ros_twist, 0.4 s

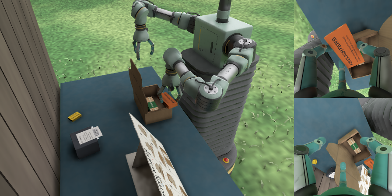R 427 -181 289, 0 0 -100, -34 94 0, 97, tips 0 -56 146, 49 28 146, -49 28 146. L 395 127 157, 6 3 -100, 99 11 6, 61, tips 0 46 146, 28 -21 145, -28 -21 145. Base. Camera 823 930 853, -28 -74 -61, -93 37 -3

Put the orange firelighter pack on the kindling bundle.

right_twist: {linear: {x: 0.000, y: -0.001, z: 0.000}, angular: {x: 0.00, y: 0.00, z: 0.00}}
right_gripper: {position: 0.098}
right_thumb: {thumb_x: 0.000, thumb_y: 0.000, thumb_z: 0.000}
right_index: {index_x: 0.000, index_y: 0.000, index_z: 0.000}
right_middle: {middle_x: 0.000, middle_y: 0.000, middle_z: 0.000}
left_twist: {linear: {x: 0.063, y: -0.224, z: -0.059}, angular: {x: -0.01, y: 0.01, z: -0.29}}
left_gripper: {position: 0.046}
left_thumb: {thumb_x: 0.000, thumb_y: 0.000, thumb_z: 0.000}
left_index: {index_x: 0.000, index_y: 0.000, index_z: 0.000}
left_middle: {middle_x: 0.000, middle_y: 0.000, middle_z: 0.000}
cmd_vel: {linear: {x: 0.000, y: 0.000}, angular: {z: 0.000}}
